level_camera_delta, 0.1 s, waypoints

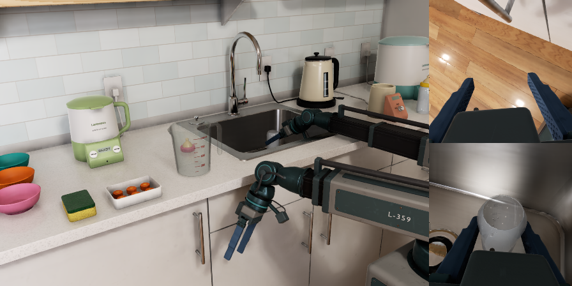R 229 575 1533, -55 60 58, 73 0 68, 54. L 29 643 861, -42 89 -18, 44 38 81, 75. Camera 1386, -2 35 94, 100 4 0

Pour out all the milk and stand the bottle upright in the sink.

R500504500500500499494 L500502500
